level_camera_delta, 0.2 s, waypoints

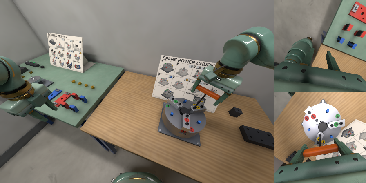R 299 307 267, -1 100 0, -65 -1 76, 89. L -373 342 200, 0 100 -1, 18 1 98, 42. Base. Camera 538, 0 72 69, 100 0 0

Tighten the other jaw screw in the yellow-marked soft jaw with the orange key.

R500502500500500500489 L500500500501500499500 B500500500
